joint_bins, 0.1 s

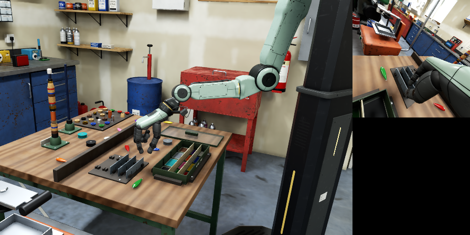R joints -64 7 78 14 -43 -13, 271 530 86, -6 12 -99, 31 95 10, 4, tips 20 40 149, 21 73 151, 8 52 90, -13 49 80. Torso joints 815. Base. Camera -627 1018 562, 78 -54 -32, -56 -83 5

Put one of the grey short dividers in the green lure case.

123 130 126 110 130 158 8 128 128 128 128 128 128 128 128 128 128 128 128 128 128 128 128
